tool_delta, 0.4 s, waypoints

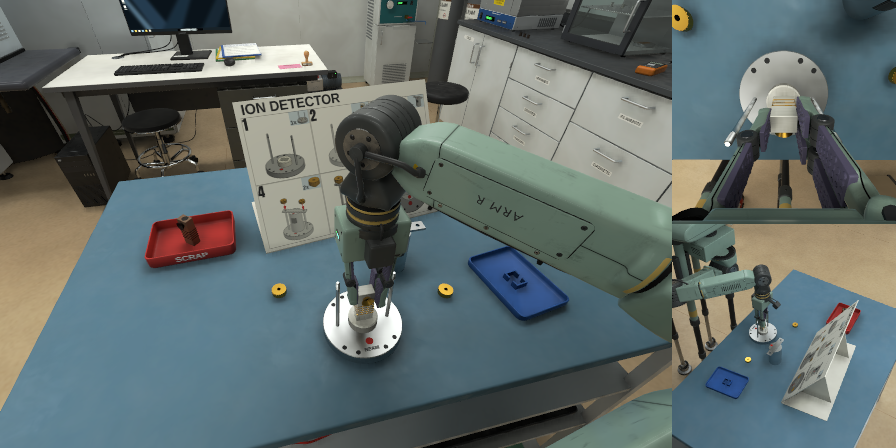R 44 393 312, 0 100 0, 98 0 22, 25. Base. Head -9 40. Camera 489, 0 64 77, 100 0 0

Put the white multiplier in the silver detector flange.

R500500511500500500489 B500500500 E500500
